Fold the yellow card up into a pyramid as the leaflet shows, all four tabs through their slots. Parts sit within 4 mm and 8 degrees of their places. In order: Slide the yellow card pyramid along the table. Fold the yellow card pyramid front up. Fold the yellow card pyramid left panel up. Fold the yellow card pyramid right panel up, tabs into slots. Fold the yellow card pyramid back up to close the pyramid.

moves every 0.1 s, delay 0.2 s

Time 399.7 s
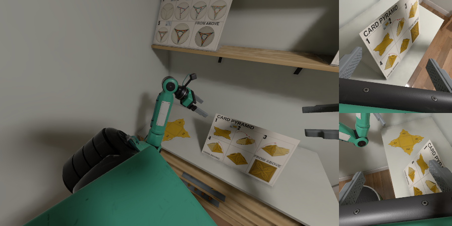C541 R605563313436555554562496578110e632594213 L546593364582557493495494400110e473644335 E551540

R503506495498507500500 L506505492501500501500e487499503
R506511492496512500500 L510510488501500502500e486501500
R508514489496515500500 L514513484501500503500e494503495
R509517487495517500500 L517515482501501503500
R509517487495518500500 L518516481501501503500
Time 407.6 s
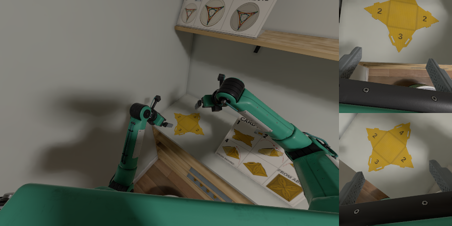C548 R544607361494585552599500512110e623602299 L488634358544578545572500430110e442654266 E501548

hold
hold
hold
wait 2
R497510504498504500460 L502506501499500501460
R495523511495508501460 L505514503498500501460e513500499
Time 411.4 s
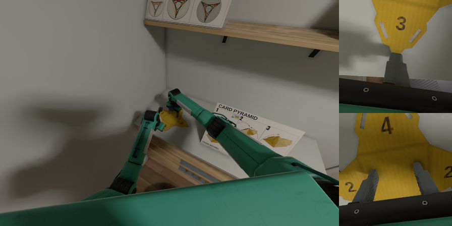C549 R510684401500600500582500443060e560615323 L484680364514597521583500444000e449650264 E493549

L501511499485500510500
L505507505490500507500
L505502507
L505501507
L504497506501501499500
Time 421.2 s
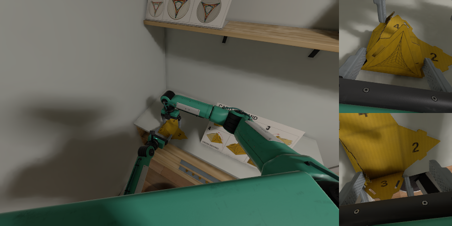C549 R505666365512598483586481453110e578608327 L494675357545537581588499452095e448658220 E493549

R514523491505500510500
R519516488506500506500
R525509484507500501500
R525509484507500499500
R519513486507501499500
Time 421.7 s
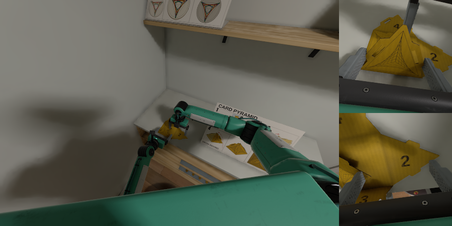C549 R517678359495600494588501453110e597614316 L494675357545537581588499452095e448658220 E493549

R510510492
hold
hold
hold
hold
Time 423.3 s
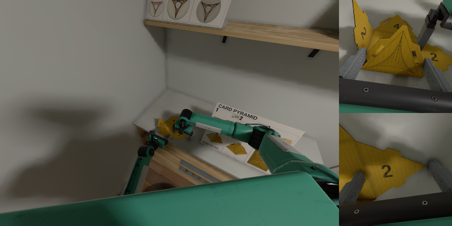C549 R523685355497600501588503452110e605616311 L494675357545537582588499452095e448658221 E493549

R493495503
R495487501503500505500
R496478500506500510500
R495470501508500514500
R493466502509500516500
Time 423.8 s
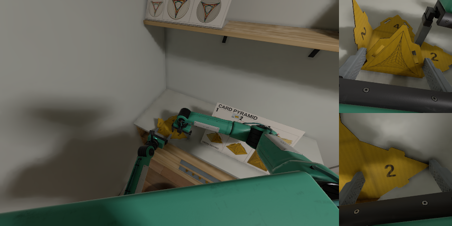C549 R521683356496600502588504452110e604616311 L493675357544537582588500453095e448658220 E493549

R489464504509500517500
R485464507509500517500
R481468510506499516500
R476473512504498514500
R472481515501498509500
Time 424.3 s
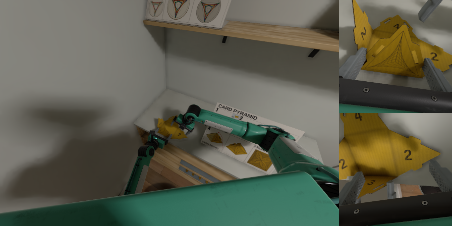C549 R517668358472595515583531455110e615613306 L493675357544537582588499453095e448658221 E493549

R470489517498498505500
R469495517496498503500
R470499516496498502500
R470505515497498501500
R470509515e468501515
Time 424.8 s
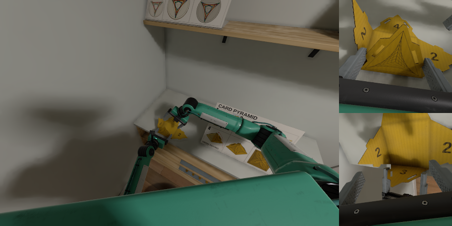C549 R503658367455588515578547458110e607614311 L494675357545537582588499452095e448658221 E493549

R473514513499500500500
R478517511499500498500
R488516505496500492500
R498510500493500486485
R508505495492500484500
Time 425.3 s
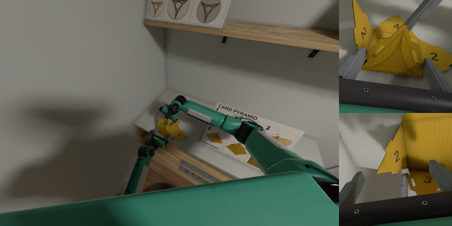C549 R490664374454588510578546457110e591616318 L494676357545537582588499452095e448658220 E493549

R515503491492500483461
R519502489492500484500
R519503489492500485476
R516503490493500488500
R512503492495500491492
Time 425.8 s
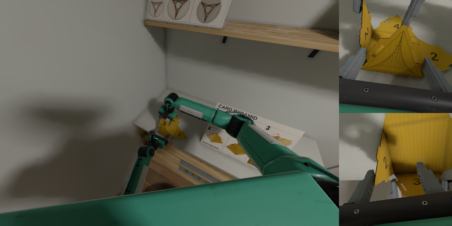C549 R493669372480598497587516453070e582611324 L494676357545537582588499452095e448658220 E493549

R508502495497500494500
R505500497
R502499498
hold
hold
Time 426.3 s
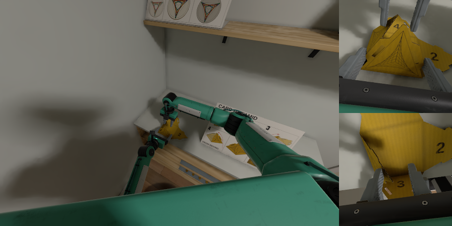C549 R499670369494599489588500452042e580609325 L494676357545537582588499452095e448658220 E493549

hold
hold
R500499498
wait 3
R511493493501500500540
R524487486502500499540
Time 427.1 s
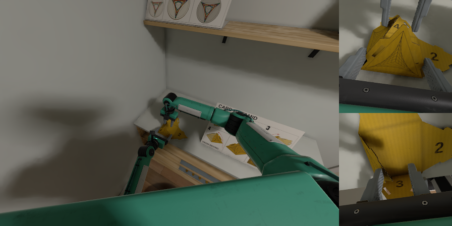C549 R499670368494599489588500452042e580609325 L494676357545537582588499452095e448658220 E493549

R536490480503500498540
R542498477504500498534
R542512476504500499500
R537524477504500500500
R524532483505500500500
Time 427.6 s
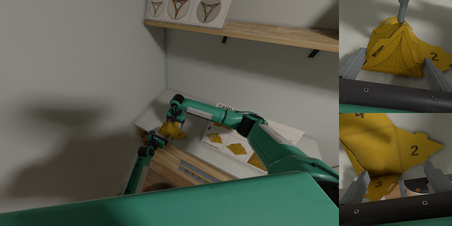C549 R512667361496600494588500452103e596609321 L494676357545537582588499452095e448658220 E493549

R512532490505500499500
R504521495503500499500
hold
hold
hold
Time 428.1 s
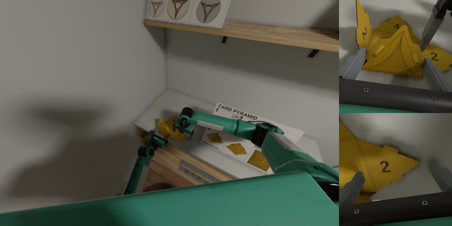C549 R524681354497600501588503452110e607613312 L494676357545537582588499452095e448658221 E493549

hold
R498505500
R497511502
R496511502
R495506501
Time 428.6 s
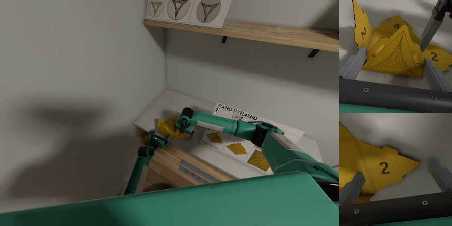C549 R524682354497600502588503452110e607613312 L494676357545537582588499452095e448658221 E493549

R494503502 L500501499
R493500503
R493498503
R495495501501499501500
R496487500503499505500
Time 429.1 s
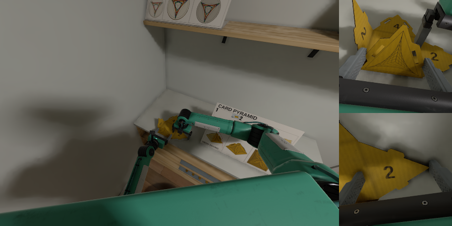C549 R521685356498600501588503452110e603615313 L494676357544537582588500452095e448658221 E493549

R496479500505500510500
R495471501507500514500
R493466502508500516500
R490464504509500516500
R486464506508500516500
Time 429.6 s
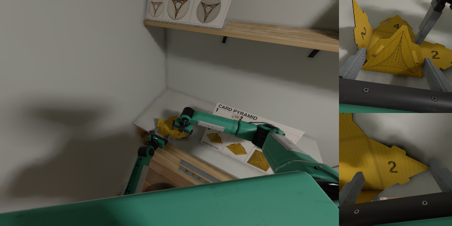C549 R520678357486599507587516453110e609613310 L493676357544537582588500453095e448658221 E493549

R480468509506500515500
R476474512504499514500
R472482515501498509500e486499512
R471490517498498505500
R469495518496498503500
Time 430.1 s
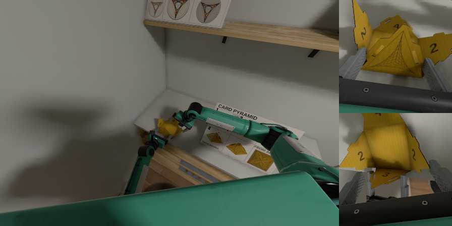C549 R512661361460590519579544458110e615612307 L493676357544537582588500453095e448658221 E493549

R470500516496498502500
R470504516498498501500
R470509515499499501500
R472515513499499500500
R477518510498500498500
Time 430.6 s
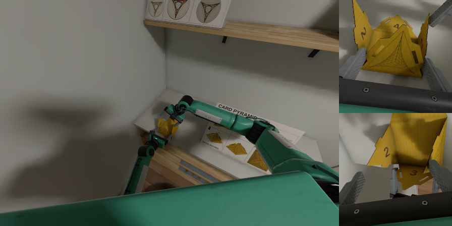C549 R496659370454588512578547458110e601612316 L494676357544537582588499452095e448658221 E493549

R488515505496500492500
R499509500493500486485
R509505495492500483500
R514503491492500483463
R518503489492500484500
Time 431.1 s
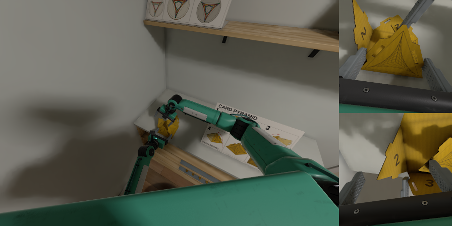C549 R488667375463593505582535456107e586613322 L494676357544537582588499452095e448658220 E493549

R519503489492500485476
R516503490493500488500
R512503493495500491491
R509502495
R505500496499500498500
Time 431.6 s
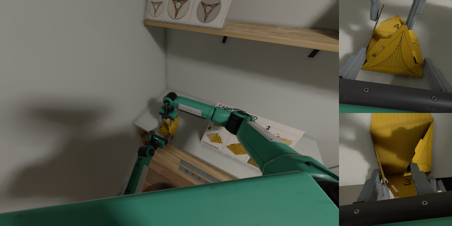C549 R496669370489599491588505453050e580608326 L494676357545537582588499452095e448658220 E493549

R503500498500500499500
hold
R499499499
hold
hold
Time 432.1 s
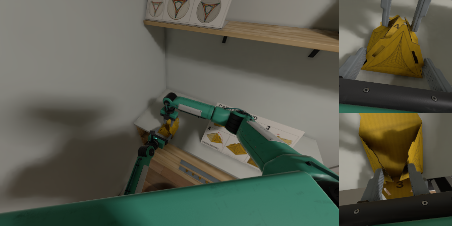C549 R499670369494599489588500453041e581608326 L494676357545537582588499452095e448658220 E493549

hold
L501502500494500504500
R500499499 L502503501489500506500
L503503502487500507500e522497515
L503503502487500508500e510498519
R500500499 L503504503486501508500e502499525
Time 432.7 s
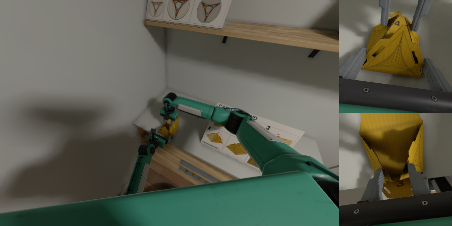C549 R499670369494599489588500453041e581608326 L494676357543545579588499452095e453657222 E493549

L502504503485501508500e497500529
L501504503486500508500e494500529
L501503502488499507500e496499527
R500497499 L501503502489500507500e495498526
R499496499500500500511 L501503501489500506500
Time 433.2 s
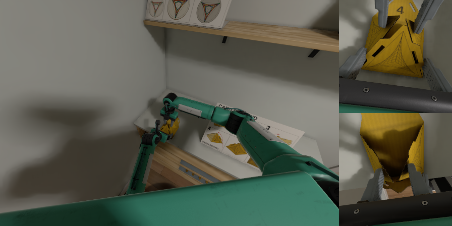C549 R499670369494599489588500453041e581608326 L495677359536566566588500452095e454657234 E493549

R499496499 L501503501490500506500e498496524
R501497501 L501503501492500505500e495497521
R506497511 L500502500495500503500
R512498523500500500460
R517500532501500500500
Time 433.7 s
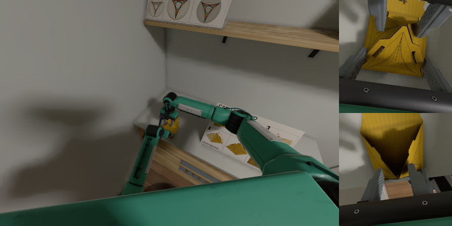C549 R499669369494599489588500453041e581607326 L496678360528581551588500452095e453656245 E493549

R520503537503500499500 L500502500501500500500
R522507540505500497500
R521511540506500496500 L500501499
R519512535506500497500 L500501499501500500500
R516510529506500497500
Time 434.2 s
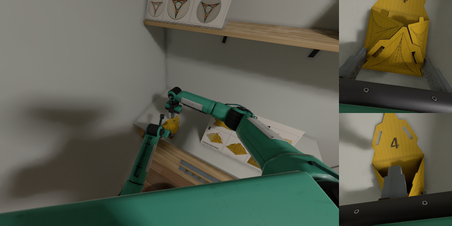C549 R508670386496600492588500453000e579603329 L496678360527582550588500452095e453656246 E493549

R509504516
R503500505
hold
hold
R509510511502501499500
